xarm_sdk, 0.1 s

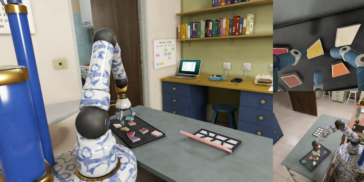R 428 266 55, 0 1 -100, 86 52 1, 48, tips 0 -32 147, 28 16 146, -28 16 146. Base. Camera -246 -517 506, 69 68 -25, 69 -72 -6
arm.set_servo_cartesian([427.8, 265.5, 55.4, 179.6, -0.3, 121.2])
arm.set_gripper_position(284)
arm.move_thumb(0.0, -31.6, 146.7)
arm.move_index(27.7, 15.7, 146.2)
arm.move_middle(-27.8, 15.6, 146.2)
base.move(0.0, 0.0, 0.0)

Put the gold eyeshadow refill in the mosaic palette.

arm.set_servo_cartesian([424.6, 261.3, 33.2, 179.6, -0.3, 121.7])
arm.set_gripper_position(239)
arm.move_thumb(0.0, -26.6, 146.7)
arm.move_index(23.7, 13.7, 146.2)
arm.move_middle(-23.8, 13.6, 146.2)
base.move(0.0, -0.1, 0.0)
